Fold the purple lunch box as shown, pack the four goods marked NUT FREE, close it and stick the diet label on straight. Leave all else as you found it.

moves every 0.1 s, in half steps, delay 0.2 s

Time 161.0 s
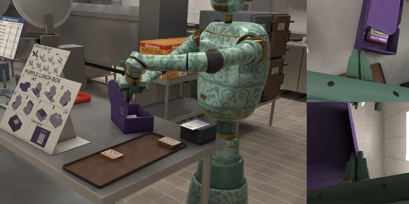C516 R462596671468469410539410517001e513594783 L474603622481585550592498539001e556551594

R506486502520502453500
R504482502522500446500
R506478498523498444500
R506478498525498440500e526536480
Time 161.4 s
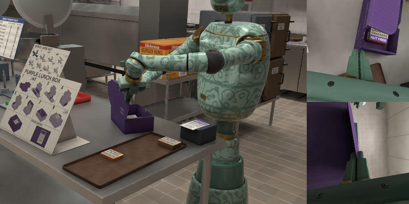C516 R463595671464480409527404511001e514594786 L474603622481584551592498538001e556551594

R502474498530500428500e488502471
R498476498528500430500e454462474
R496484498518500449500
R496492498510500473529
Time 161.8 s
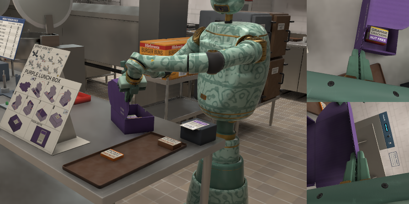C516 R463590671464518409478403490001e517598783 L474602622481583551592498538001e557552593

R500498498505498488500
R502496504500498496500
R505490516
R509484533500500498500
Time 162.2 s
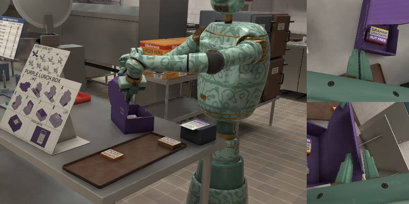C516 R462588671471536412453414480031e510591781 L474602622480584551592498538001e557552593

R518474554
R509478561509502487500
R478502546525504460503
R450520528539508437505
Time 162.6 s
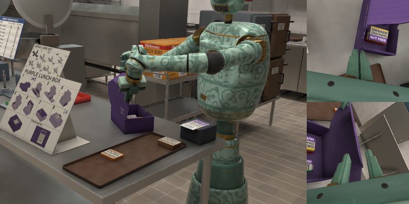C516 R464584678471537412452415480030e511589788 L474603622481584551592498538001e557552593

R438528523548508428500
R440526525548508428500
R454518524541508439500
R464514519532506454500
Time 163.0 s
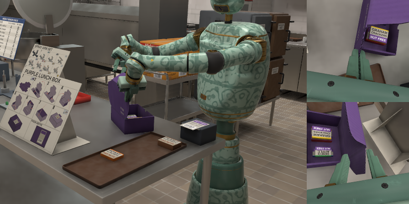C516 R456588686489567427422449465035e501573784 L474603622481584551592498538001e557552593

R467516515527504460500
R479510510520504472503
R494504504
hold
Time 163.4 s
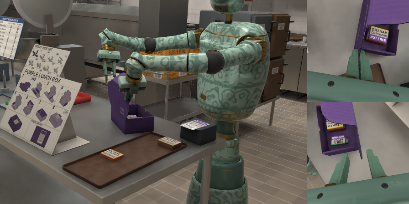C516 R446591691518582446408494461035e494559764 L474603622481584551592498538001e557552593

hold
hold
R500500500
hold
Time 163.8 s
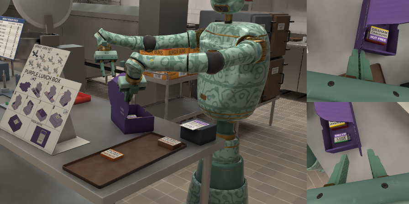C516 R445592691521584449408500462038e493556760 L474603622481584551592498538001e557552593

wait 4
R502498502 L504500500
hold
hold
hold
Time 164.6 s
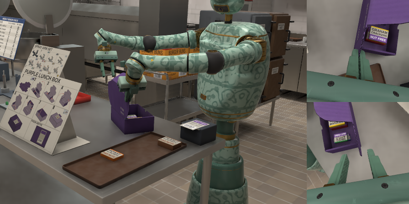C516 R445592691521584450408500462038e493557760 L474603622481584551592498538001e557552593

R507522485500498500497
R511544469
R511546467
R510538475500500500491
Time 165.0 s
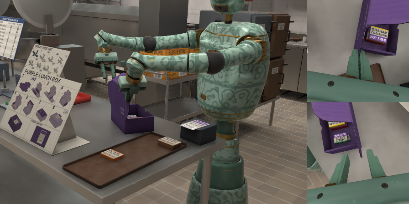C516 R446595689521584450408500461035e493557759 L474603622480584551592498538001e557552593

R507522487
R504510494500500502474
hold
hold
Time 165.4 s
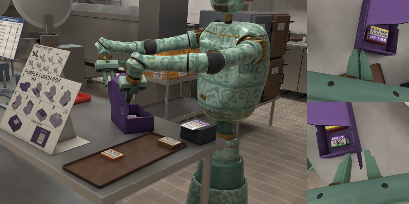C516 R448602684521584450408500461013e494562755 L474603622481584551592498538001e557552593

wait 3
R502500500500502500500 L500500500500496500500
R506500502500516500500 L504500504498482502500
R512500503500534500500 L509500509498462502500
R520500504500558500500 L517500515498440502500
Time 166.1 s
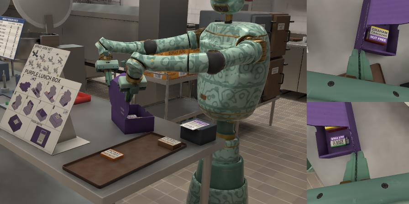C516 R448603684521584450408500462001e494562756 L474603622480584551592498539001e557552593

R526500502500574500500 L520500520498426500500e549456462
R528500498500576500500 L518500524502424500500e528442480
R527500494498572498500 L514500525502428500500
R525500490500570498500 L510500525502430500500
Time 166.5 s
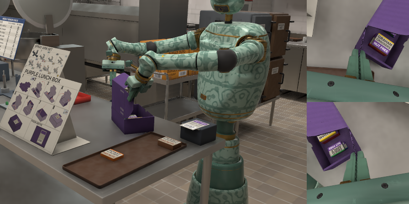C516 R452603685498584446400499502001e496566773 L477603624460584536567500574001e568546584

R521500488500570498500 L506500527502430500500
R521502484500572498500 L504502528500428498500
R520502482500572498500 L502502528500428498500
R520504480498574500500 L500504530502424502500
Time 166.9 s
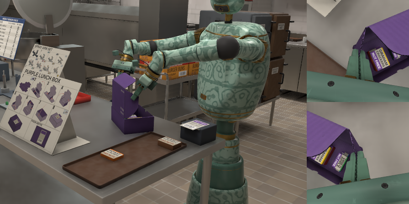C516 R457603684469584455417499556001e496565777 L479603629446584509517500599001e567536585

R520506482496564506500 L502506526499436508500
R519508489491544511500 L508508523497458514500
R524516498488526523500 L518516520492474525500
R529524508485510535500 L529524518485488535500
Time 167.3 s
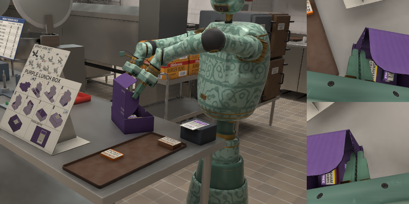C516 R461603680447581476459500591001e495564766 L480603634446581478463500593001e555531597

R533530513480502545500 L533532517480496545500e483566507
R533536515478500548500 L533536517478500548500e492618495
R531540513480498551500 L529540514478502550500e504646498
R527542512480498551500 L525540512478500550500e515648507
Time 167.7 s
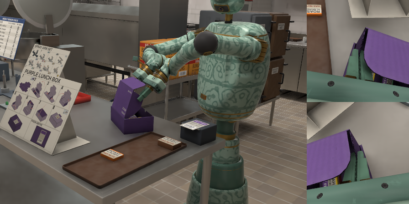C516 R467607681425561475471503596001e497573767 L485607638430561463451497587001e550538601

R521538510482498545500 L521536510481500543500e523628514
R515530507489498535500 L517530507481502533515e525596512
R510520505494498524500 L512520503484504521500e519556508
L506508500489506507500e512522499
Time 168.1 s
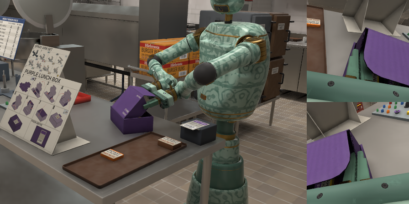C516 R473615684409524467468507594001e504586770 L491616641413525457454492588001e553568602

L504500500494506500500e509504493
R500500500 L506498500496504498500
L523496510496502498500e521524492
L548492522e541552491
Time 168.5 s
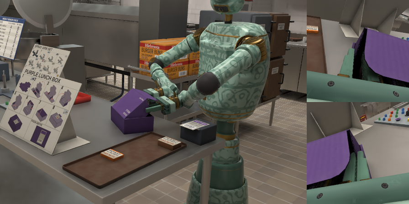C516 R475618685407514466466507594001e506588770 L493618641410514459458496591016e556575602

L550474504504508494500e551520462
L534448471513520485513e559452418
L502448452520530478500e554392404
L470466453522536472500e545358419
